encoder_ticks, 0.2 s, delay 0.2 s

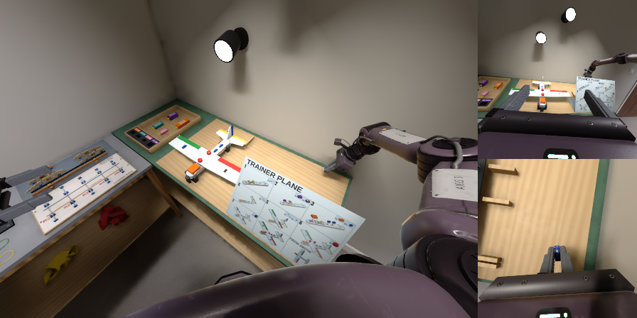R joints 78 63 -116 43 -48 41 -150, 502 -575 98, 22 29 -93, 81 -59 0, 11. L joints -33 67 44 93 -60 61 -136, 449 396 403, 48 -88 -7, -87 -48 10, 110. Torso joints 828. Base. Head -14 49. Camera 131 -19 737, 64 -16 -76, -24 -97 0
2940,2759,727,2537,1502,2510,343,11,1675,2807,2550,3106,1368,2740,498,110,828,0,0,2048,1892,2604

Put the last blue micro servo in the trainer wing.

3065,2787,802,2718,1357,2278,564,0,1676,2808,2548,3105,1370,2740,499,110,828,0,0,2048,1891,2604
